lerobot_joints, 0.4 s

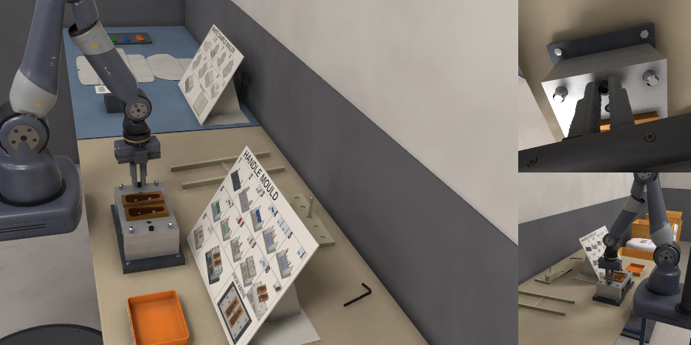R joints -3 25 126 1 29 -93, 326 17 111, 0 0 -100, 100 10 0, 11. Torso joints 595. Base. Camera 159 -1294 899, 32 81 -49, 94 -32 7
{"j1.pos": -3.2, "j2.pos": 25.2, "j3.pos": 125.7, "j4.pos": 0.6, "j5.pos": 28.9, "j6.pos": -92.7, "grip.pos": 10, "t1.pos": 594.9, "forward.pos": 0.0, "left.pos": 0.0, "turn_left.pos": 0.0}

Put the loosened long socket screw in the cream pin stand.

{"j1.pos": -3.4, "j2.pos": 25.1, "j3.pos": 125.5, "j4.pos": 0.1, "j5.pos": 29.1, "j6.pos": -143.3, "grip.pos": 0, "t1.pos": 594.9, "forward.pos": 0.1, "left.pos": 0.1, "turn_left.pos": 0.0}
